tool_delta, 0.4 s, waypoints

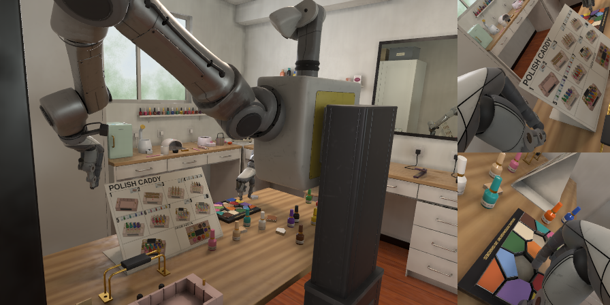R 104 515 1490, -2 100 -3, -71 -3 -70, 30, tips 13 18 134, 16 83 135, 7 47 80, -11 43 71. L -356 249 792, 0 100 3, 6 3 -100, 0, tips 17 -41 133, 19 -54 135, 7 -47 74, -11 -44 65. Base. Camera 579, 1 19 98, 100 -3 0

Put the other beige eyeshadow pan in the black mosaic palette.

R500500500500500500537t496474500i500527500m500500500r500500500 L500500500t501496499i500497500m500500500r500500500 B500500500
